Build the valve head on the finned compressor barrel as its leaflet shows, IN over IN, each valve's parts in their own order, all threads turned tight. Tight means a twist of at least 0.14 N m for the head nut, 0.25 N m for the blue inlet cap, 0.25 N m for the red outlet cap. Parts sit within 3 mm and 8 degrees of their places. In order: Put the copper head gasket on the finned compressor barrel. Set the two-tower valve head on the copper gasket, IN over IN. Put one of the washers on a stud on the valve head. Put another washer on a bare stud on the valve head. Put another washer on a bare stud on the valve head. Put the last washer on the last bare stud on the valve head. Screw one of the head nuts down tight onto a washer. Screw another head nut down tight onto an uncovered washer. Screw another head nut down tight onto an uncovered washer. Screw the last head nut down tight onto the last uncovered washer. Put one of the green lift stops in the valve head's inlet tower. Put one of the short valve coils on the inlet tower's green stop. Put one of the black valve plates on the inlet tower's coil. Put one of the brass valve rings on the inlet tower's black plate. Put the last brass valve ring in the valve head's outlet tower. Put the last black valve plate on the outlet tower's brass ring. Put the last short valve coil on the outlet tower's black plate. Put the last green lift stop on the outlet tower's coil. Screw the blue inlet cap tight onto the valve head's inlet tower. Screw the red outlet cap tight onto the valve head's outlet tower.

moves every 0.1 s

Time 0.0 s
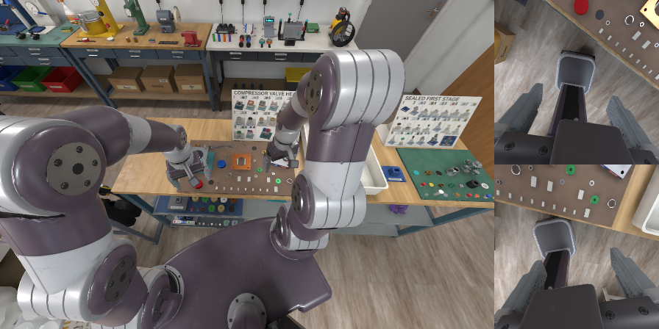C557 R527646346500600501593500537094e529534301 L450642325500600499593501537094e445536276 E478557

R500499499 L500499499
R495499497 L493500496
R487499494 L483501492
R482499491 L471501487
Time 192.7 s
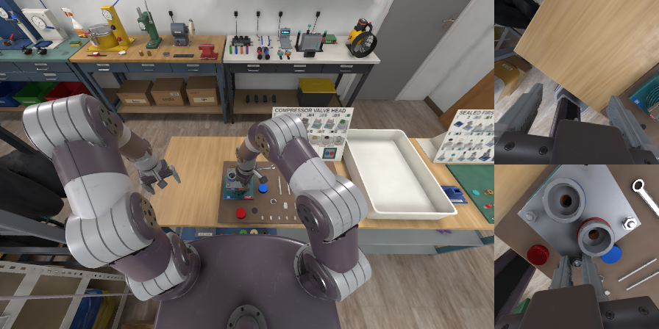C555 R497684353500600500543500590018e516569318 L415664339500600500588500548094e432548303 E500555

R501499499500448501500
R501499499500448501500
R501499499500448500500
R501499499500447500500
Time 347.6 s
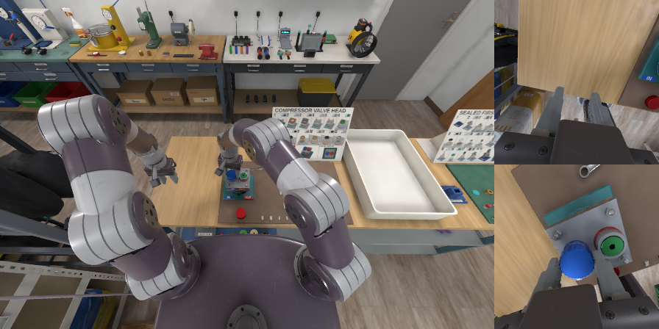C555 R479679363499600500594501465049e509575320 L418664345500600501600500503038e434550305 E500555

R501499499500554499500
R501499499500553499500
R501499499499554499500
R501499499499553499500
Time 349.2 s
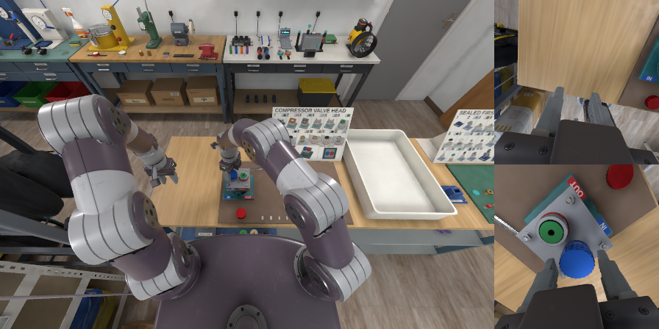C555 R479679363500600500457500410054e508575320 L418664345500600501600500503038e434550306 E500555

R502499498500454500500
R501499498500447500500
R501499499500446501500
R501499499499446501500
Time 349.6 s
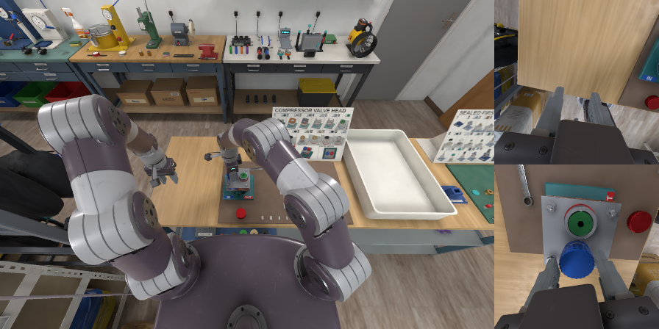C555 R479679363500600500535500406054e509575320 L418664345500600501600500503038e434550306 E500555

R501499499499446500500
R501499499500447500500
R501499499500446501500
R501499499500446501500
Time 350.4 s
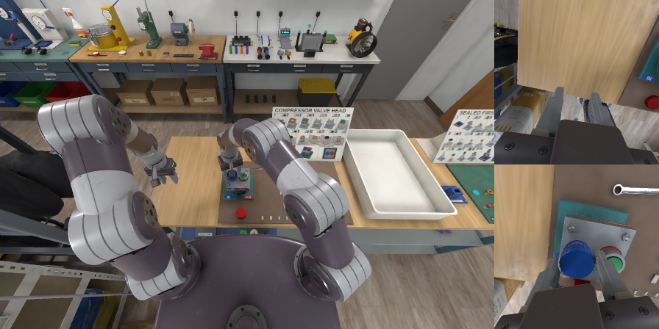C555 R479679363500600500594500534054e509575320 L418664345500600501600500503038e434550306 E500555

R502500499500446500500
R501499499500446500500
R501499499500446500500
R501499499500447500500
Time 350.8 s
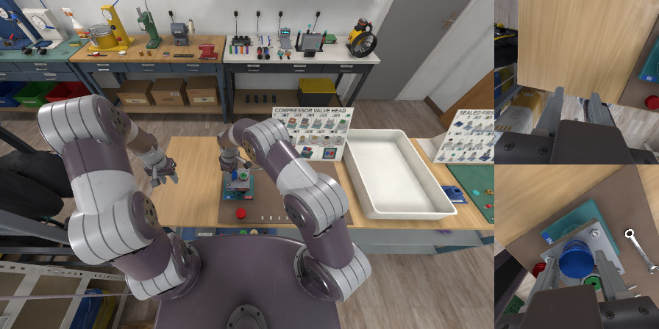C555 R480679363500600500528500596054e508575320 L418664345500600501600500503038e434550306 E500555

R501499498500446501500
R501499498500446501500
R501499499500446500500
R501499499500446500500
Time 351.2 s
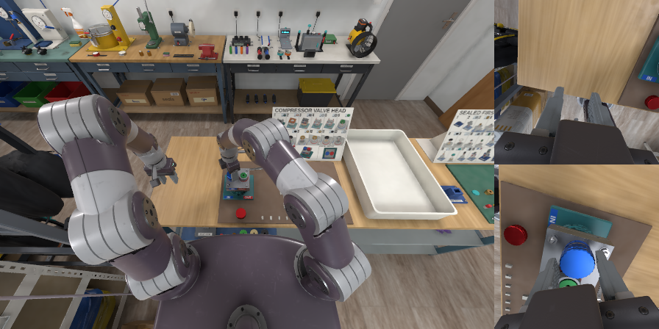C555 R479679363501600500448501585054e508575320 L418664345500600501600500503038e434550306 E500555

R501499499500446501500
R501499499500446501500
R501499499500446501500
R501499499500447501500
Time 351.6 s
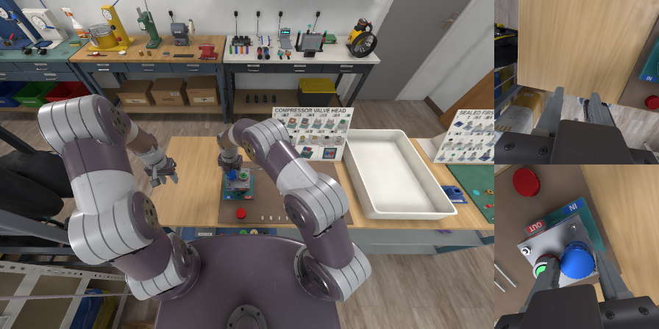C555 R479679363500600499404500528054e508575320 L418664345500600501600500503038e434550305 E500555

R501499499501451501500
R501499499501469500500
R501499499500490500500
hold
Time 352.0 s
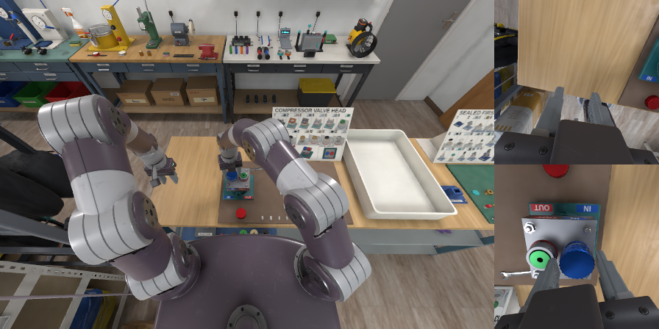C555 R479679363500600500402500481054e508575320 L418664345500600501600500503038e434550306 E500555

hold
R501499499500506500487
R501499499500515500500
R501499499500531500500
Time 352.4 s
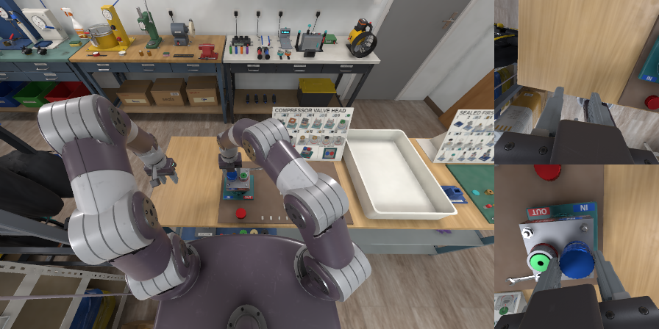C555 R479679363500600500400500498049e508575320 L418664345500600501600500503038e434550306 E500555

R501499499500546500500
R502499499501553500492
R502500499500554499500
R502500499500554499500
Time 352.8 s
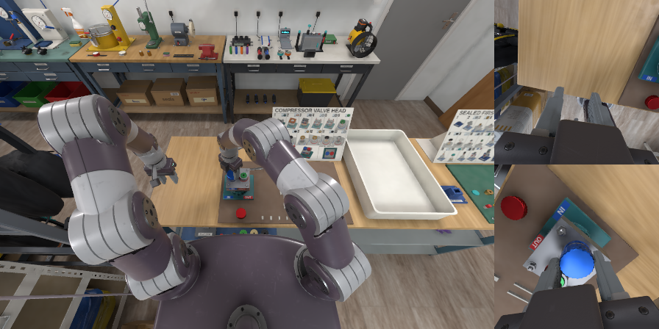C555 R479679364500600500430500571048e509575320 L418664345500600501600500503038e434550306 E500555

R502500499500553499500
R502500499499553499500
R502500499499554499500
R502500499499554499500
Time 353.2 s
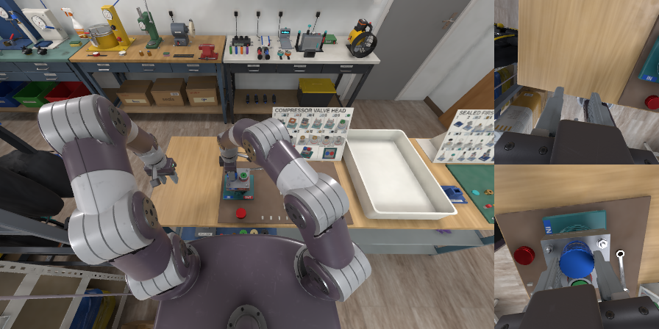C555 R479679364500600500504500600048e509575320 L418664345500600501600500503038e434550306 E500555

R502500499499554499500
R502500499499554500500
R501500499499553500500
R501500499499553500500
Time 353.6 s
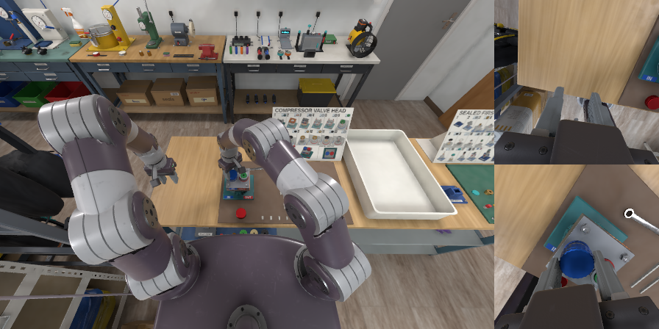C555 R479679364500600500577500564048e509575320 L418664345500600501600500503038e434550306 E500555

R501500499500554500500
R501500499500554500500
R501500499500554500500
R501500499500554500500
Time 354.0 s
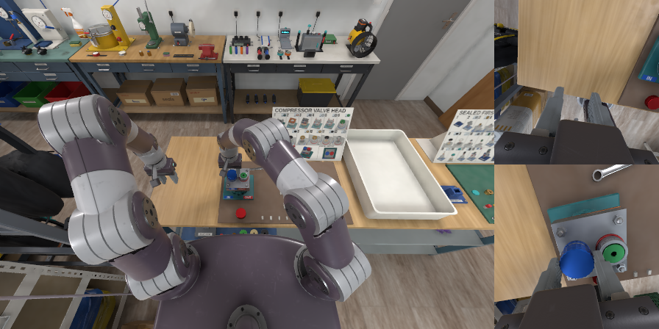C555 R479679364500600500599500486048e508575320 L418664345500600501600500503038e434550306 E500555

R501500499500553500500
R501500499500554499500
R501500499500553499500
R501500499500554499500
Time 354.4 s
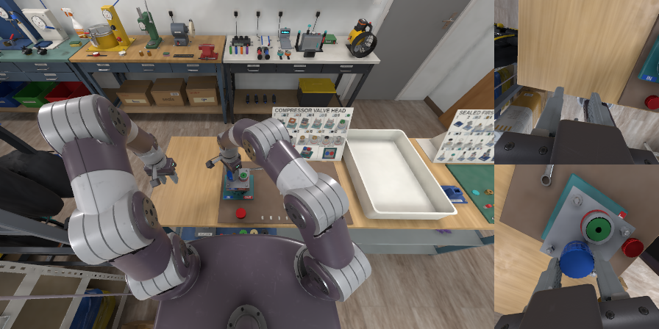C555 R479679364500600500556501417048e508575320 L418664345500600501600500503038e434550306 E500555

R501500499500554499500
R501500499500554500500
R501500499500555500500
R501500499499554500500
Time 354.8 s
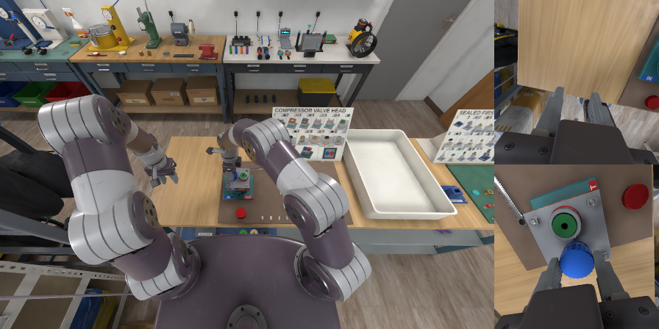C555 R479679364500600501477501403048e508575320 L418664345500600501600500503038e434550306 E500555

R501500499499550500500
R501500499500531500500
R501500499500510500500
hold
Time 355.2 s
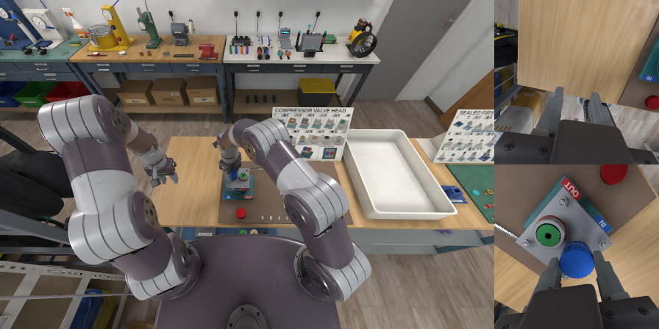C555 R479679364500600501442500418048e508575320 L418664345500600501600500503038e434550306 E500555

hold
R501500499499494500510
R501500499499486500506
R501499499500469500500
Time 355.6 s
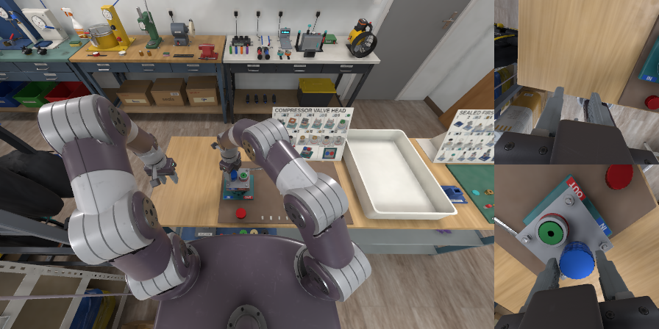C555 R479679363500600500457500410054e508575320 L418664345500600501600500503038e434550306 E500555

R501498499501453501500
R501499499500447501500
R501499499500446500500
R501499499500447500500
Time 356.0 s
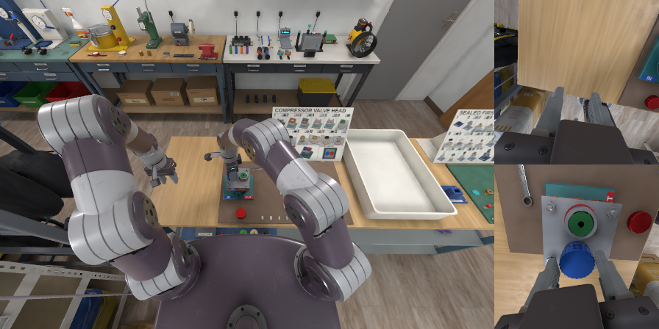C555 R479679363500600500525500403054e508575320 L418664345500600501600500503038e434550306 E500555

R501499499500446501500
R501499499500446501500
R502499499500445500500
R501499498500446500500
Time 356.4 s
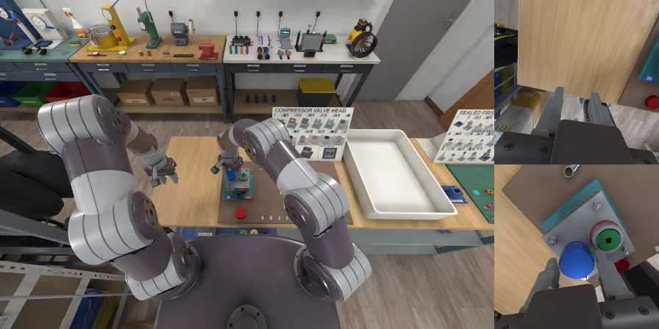C555 R479679363500600500593500463054e508575320 L418664345500600501600500503038e434550306 E500555

R501499499500446500500
R501499499500446500500
R501499499499446500500
R501499499499446500500
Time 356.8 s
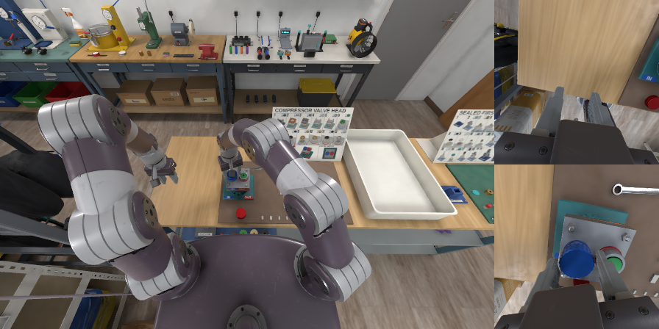C555 R479679363500600499590500544054e508575320 L418664345500600501600500503038e434550306 E500555

R501499499500447501500
R501499499500446501500
R501499499500446500500
R501499499500446500500
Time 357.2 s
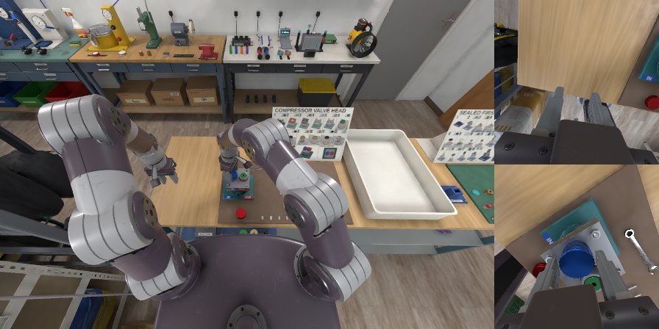C555 R479679363500600500528500596054e508575320 L418664345500600501600500503038e434550306 E500555

R501499499500447501500
R501499499500446501500
R502499499500446501500
R501499499500447500500
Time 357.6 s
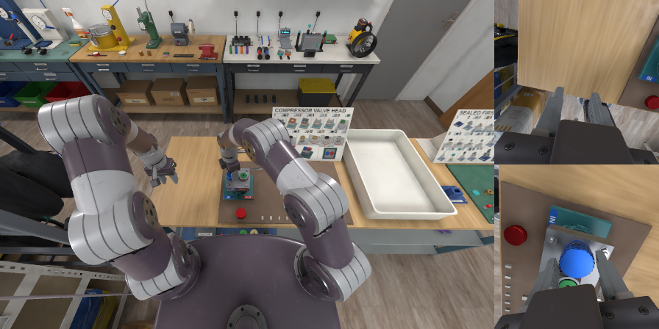C555 R479679363500600499457501590054e509575320 L418664345500600501600500503038e434550305 E500555

R501499499501446500500
R501499498500446501500
R501499498500446501500
R501499499500446501500
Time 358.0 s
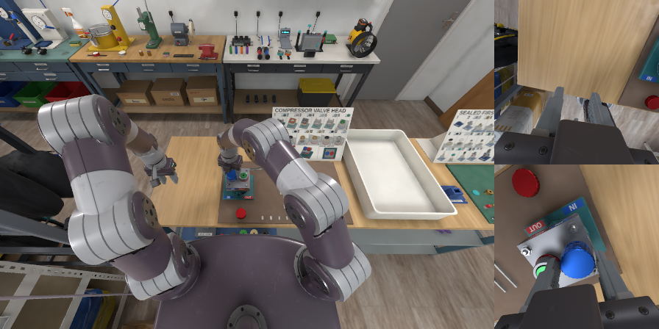C555 R479679363500600500402500519054e508575320 L418664345500600501600500503038e434550306 E500555

R501499499500450501500
R501499500500469500500
hold
R501499499
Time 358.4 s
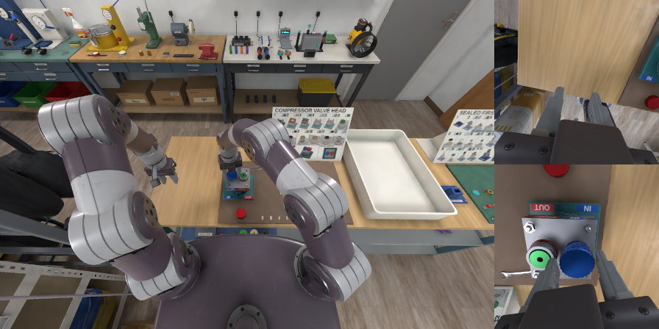C555 R479679363501600500402501481054e508575320 L418664345500600501600500503038e434550306 E500555

hold
hold
hold
R501499499500506500487
R501499499500514500500
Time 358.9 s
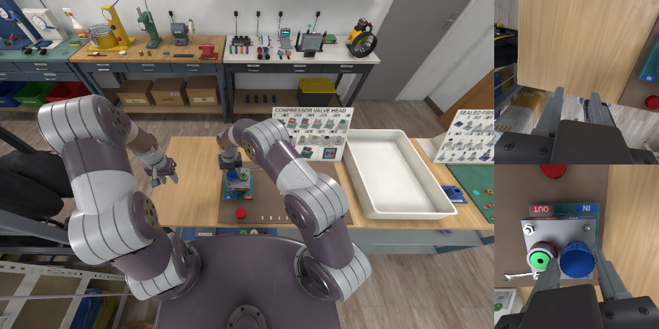C555 R479679363501600500401501488048e508575320 L418664345500600501600500503038e434550306 E500555

R501499499501530500500
R501499499501546500500
R501499499500553500500
R501499499500554500492
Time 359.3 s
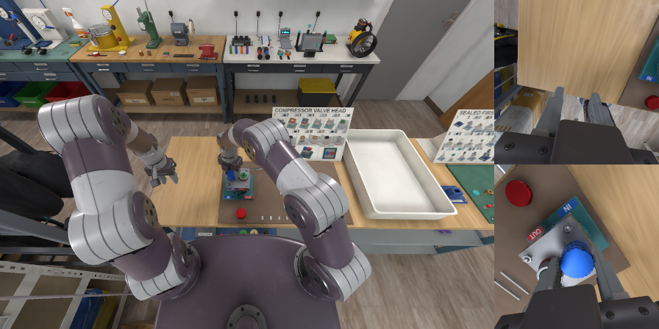C555 R479679363500600500416500555048e508575320 L418664345500600501600500503038e434550305 E500555

R501499499500554500500
R501499499500553499500
R501499499500554499500
R501499499500554500500
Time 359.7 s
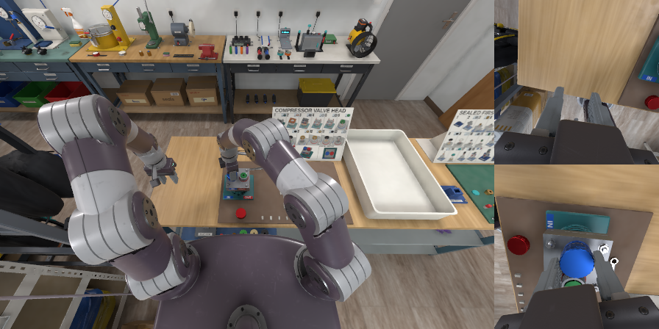C555 R479679363500600500474500596048e508575320 L418664345500600501600500503038e434550306 E500555

R501499499500554500500
R501499499500554499500
R501499499500554499500
R501499499500554500500
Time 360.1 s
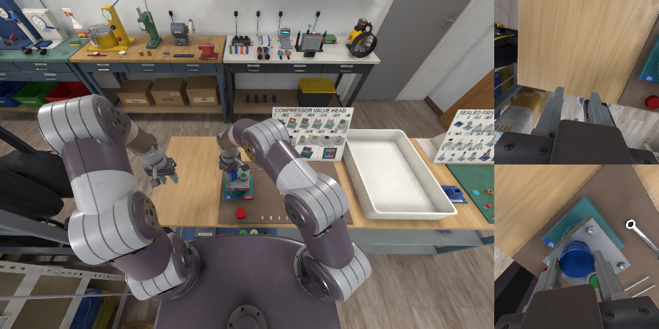C555 R479679363500600500562500579048e508575320 L418664345500600501600500503038e434550306 E500555

R501499499500554500500
R501499499500555499500
R501499499500554499500
R501499499500553499500
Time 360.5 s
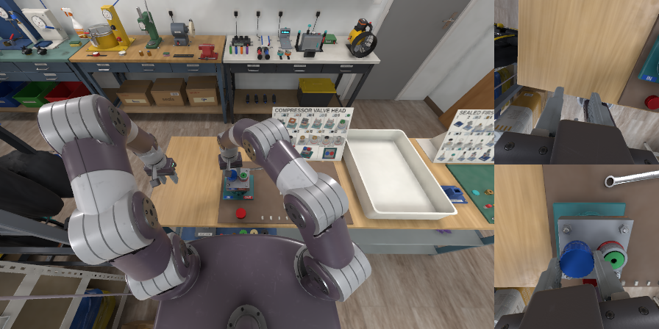C555 R479679363499600499599501517048e508575320 L418664345500600501600500503038e434550306 E500555

R501499499500554499500
R501499499500555499500
R502499499500554499500
R502499499500554499500
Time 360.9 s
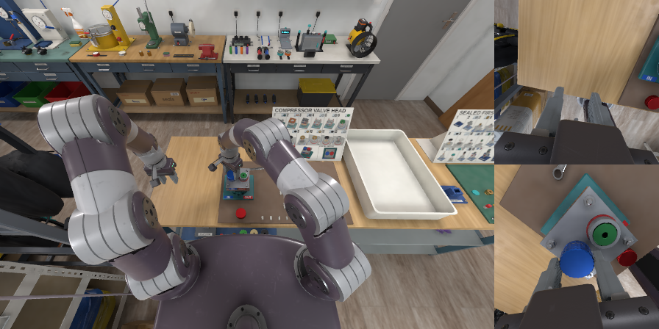C555 R479679363499600500572501430048e509575320 L418664345500600501600500503038e434550306 E500555

R502499499500554498500
R501499499499553499500
R501499499499554499500
R501499499499554500500
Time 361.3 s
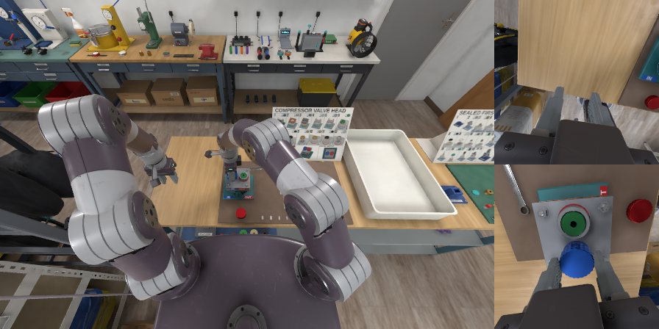C555 R479679364500600501497501400048e508575320 L418664345500600501600500503038e434550306 E500555

R501499499499554500500
R501499499499550500500
R501499499499531500500
hold
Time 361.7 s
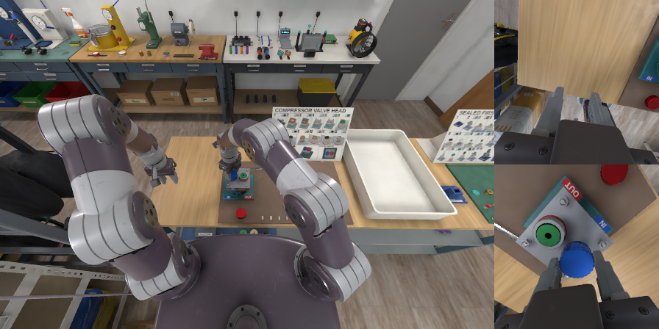C555 R479679364500600500442500418048e508575320 L418664345500600501600500503038e434550306 E500555

hold
hold
R501499499500494500510
R501499499500486500506
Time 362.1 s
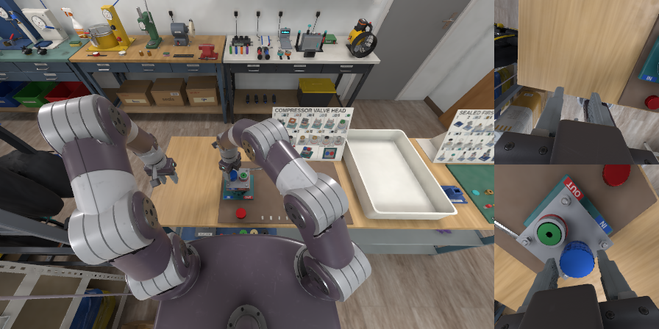C555 R479679364501600501448501415056e508575320 L418664345500600501600500503038e434550306 E500555

R502499498499469501500
R502499498499453501500
R501499499500448501500
R500499499500447501500
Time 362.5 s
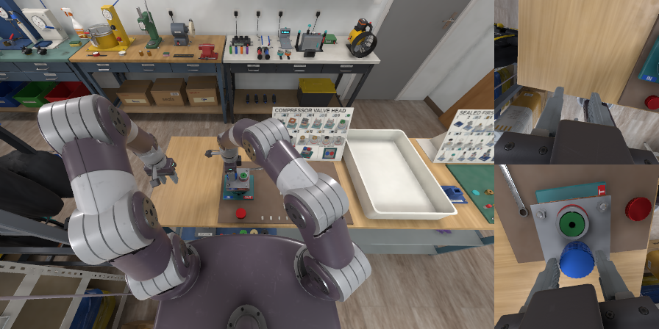C555 R479679363500600500505500400054e508575320 L418664345500600501600500503038e434550305 E500555

R501499499500446500500
R501499499500446500500
R501499499500447501500
R501499499500447501500
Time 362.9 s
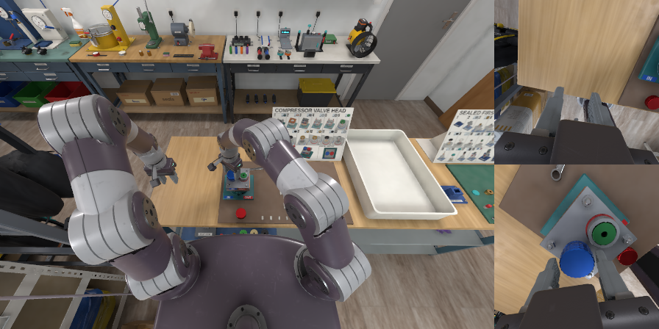C555 R479679363499600500583500445054e509575320 L418664345500600501600500503038e434550306 E500555

R502499499500447500500
R501499499500446500500
R501499499500445500500
R501499498500446500500
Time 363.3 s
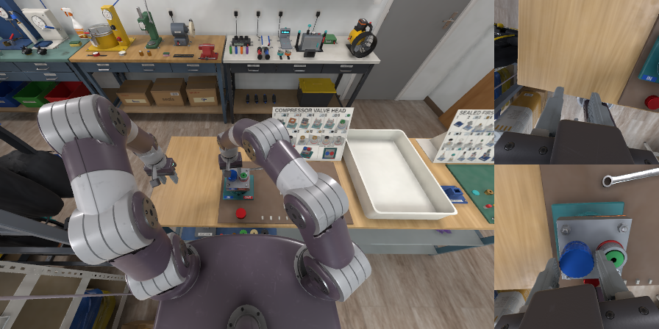C555 R479679363500600500599500514054e508575320 L418664345500600501600500503038e434550306 E500555

R501499498500446501500
R501499499500446501500
R501499499500447500500
R501499499500446500500
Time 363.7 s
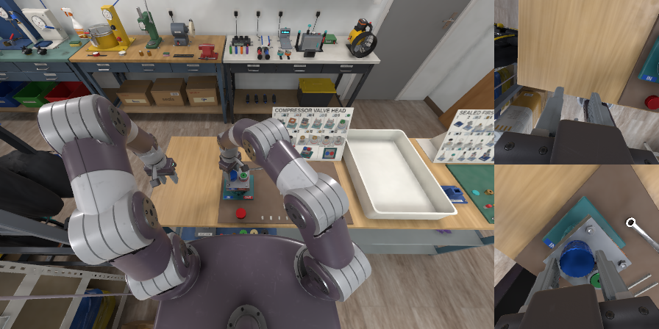C555 R479679363500600500547500588054e508575320 L418664345500600501600500503038e434550306 E500555

R501499499500446500500
R501499499500447500500
R501499499500446501500
R501499499500445501500
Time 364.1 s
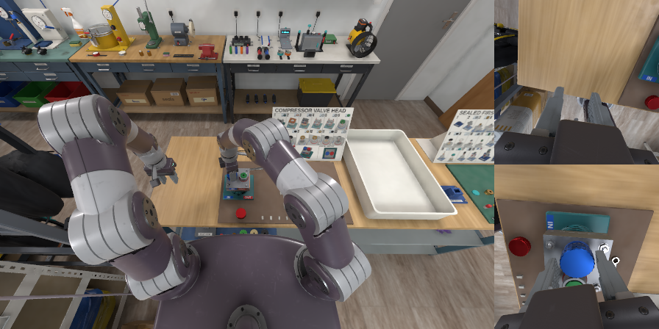C555 R479679363500600499467500594054e508575320 L418664345500600501600500503038e434550306 E500555

R502499499500447500500
R501499499500446500500
R501499499500447501500
R501499499500447501500
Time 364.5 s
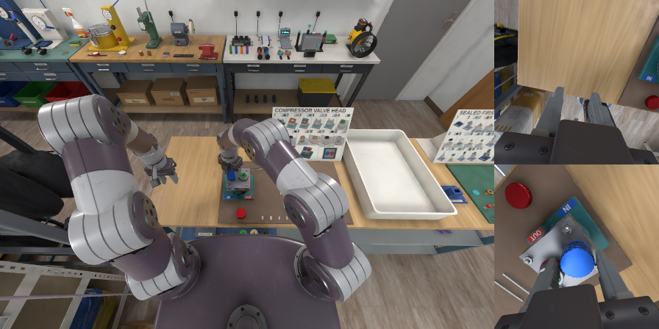C555 R479679363500600500408500539054e508575320 L418664345500600501600500503038e434550305 E500555

R501499499500446501500
R501499499500450501500
R501499499501470500500
R501499499501489500500
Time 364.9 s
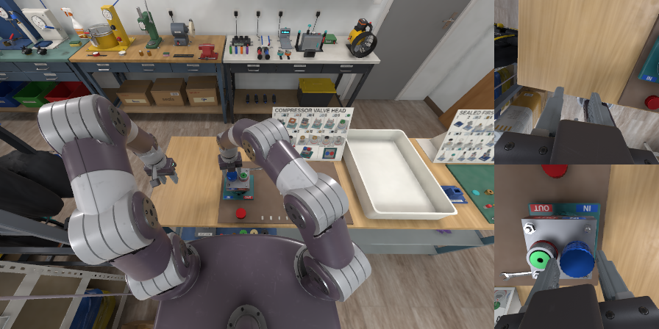C555 R479679363501600500402501481054e508575320 L418664345500600501600500503038e434550305 E500555

hold
hold
R501499499500507500487
R501499499500515500500
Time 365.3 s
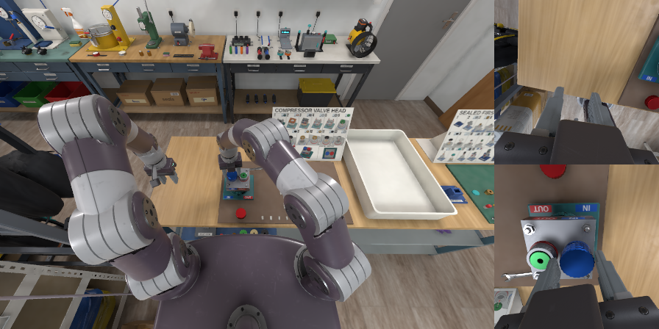C555 R479679363500600500401501485052e508575320 L418664345500600501600500503038e434550306 E500555

R501499499500531500500
R501499499500546500500
R501499499500552500500
R502499499500554500492
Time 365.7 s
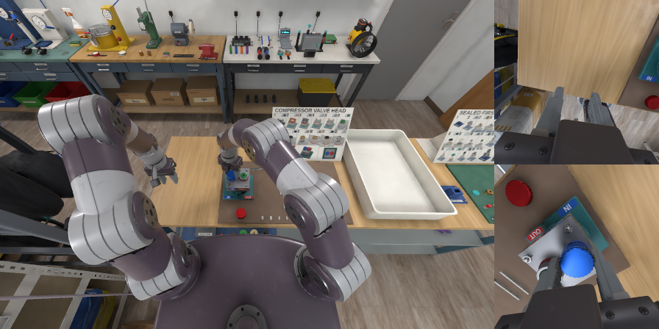C555 R479679363500600500416500554048e508575320 L418664345500600501600500503038e434550306 E500555

R502499499500555500500
R502499499500555499500
R502499499500554499500
R502499499500554499500
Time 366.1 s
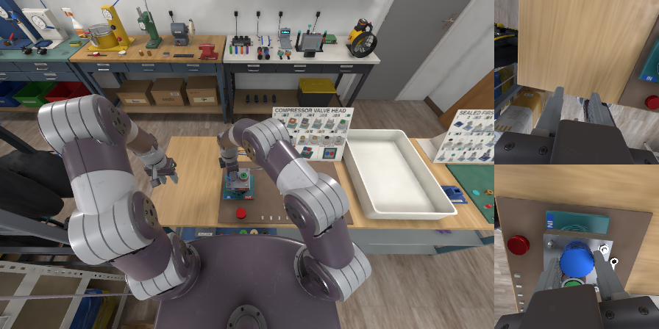C555 R480679363500600500484500599048e509575320 L418664345500600501600500503038e434550306 E500555

R501499499500554500500
R501499499500554500500
R502499499500554500500
R502499499500554499500
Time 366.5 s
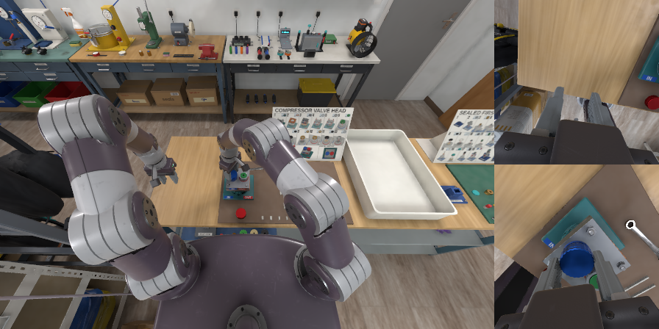C555 R479679363500600500562500578048e509575320 L418664345500600501600500503038e434550306 E500555

R502499499500554499500
R501499499500554499500
R501499499500553499500
R501499499500554499500
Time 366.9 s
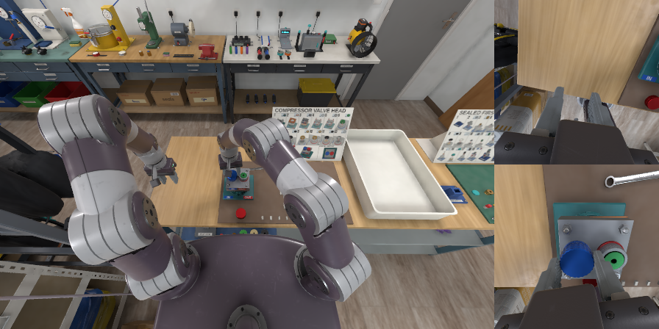C555 R479679363499600499600501507048e508575320 L418664345500600501600500503038e434550306 E500555

R501499499500554499500
R502499499500554499500
R502499499500554499500
R501499499500554499500
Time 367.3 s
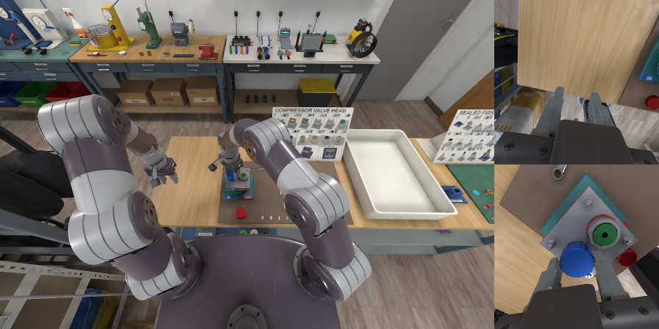C555 R479679364499600500579501439048e509575320 L418664345500600501600500503038e434550306 E500555

R501499499500554499500
R501499499499555499500
R501499499499553499500
R501499499499554499500
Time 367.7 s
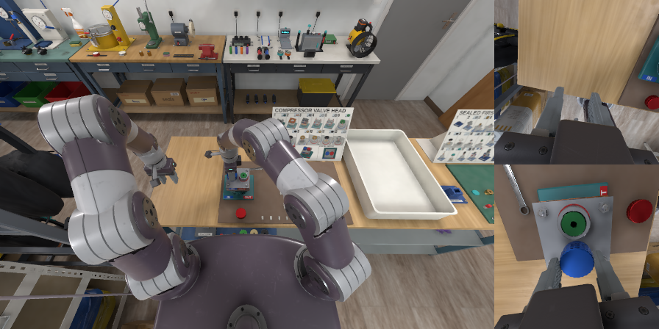C555 R479679364500600501497501400048e508575320 L418664345500600501600500503038e434550306 E500555

R501499499499554500500
R501499499499550500500
R501499499500531500500
R501499499500511501500
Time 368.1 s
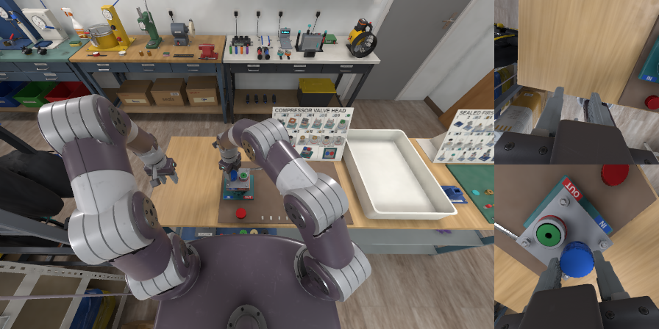C555 R479679363500600500443501418048e508575320 L418664345500600501600500503038e434550306 E500555

hold
hold
R501499499500494500510
R501499499500486500505
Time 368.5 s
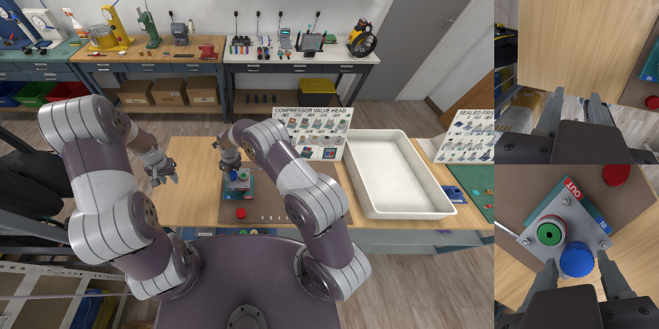C555 R479679363500600501448501415056e508575320 L418664345500600501600500503038e434550306 E500555

R501499499499471501500
R501499498499457501500
R501499499500451501500
R501499499500451500500
